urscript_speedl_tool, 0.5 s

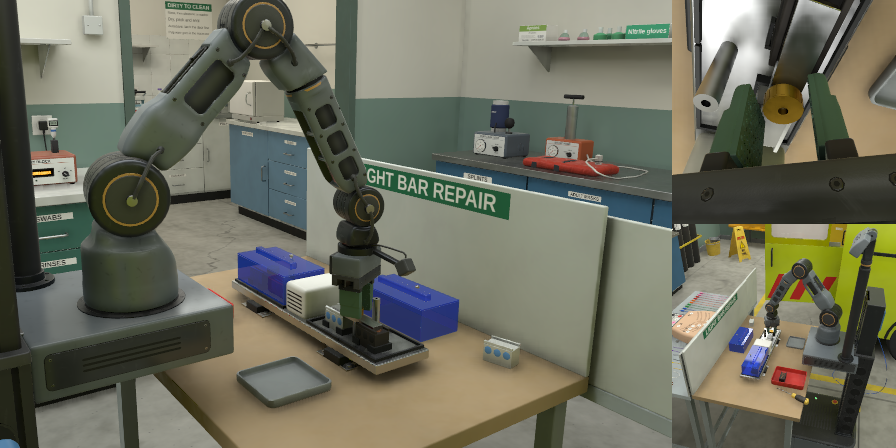R 43 418 1109, 0 100 1, -45 1 -89, 34. Base. Camera 513, 0 23 97, 100 -2 0

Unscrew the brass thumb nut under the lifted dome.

speedl(in_tool([0.000, 0.000, 0.001, 0.00, 0.00, 2.10]), a=5)
rq_move(162)
set_base([0.000, 0.000, 0.000])
